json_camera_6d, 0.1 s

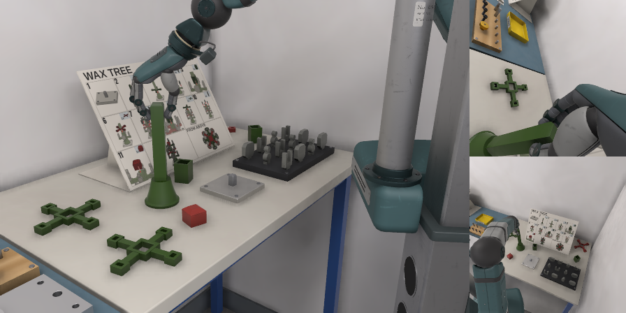R -160 -89 893, -3 85 53, -100 2 -8, 24, tips 15 25 124, 21 64 126, 4 64 126. Base. Camera 1220, 1 -94 -34
{"arm": {"position": [-0.160, -0.089, 0.893], "rotation": [0.073, 0.534, -0.842, -0.997, 0.016, -0.076], "gripper": 0.024, "thumb": [0.015, 0.025, 0.124], "index": [0.021, 0.064, 0.126], "middle": [0.004, 0.064, 0.126]}, "base": [0.000, 0.000, 0.000]}

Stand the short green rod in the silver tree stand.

{"arm": {"position": [-0.160, -0.089, 0.893], "rotation": [0.074, 0.533, -0.843, -0.997, 0.017, -0.077], "gripper": 0.021, "thumb": [0.015, 0.026, 0.125], "index": [0.021, 0.062, 0.125], "middle": [0.004, 0.061, 0.125]}, "base": [0.000, 0.000, 0.000]}
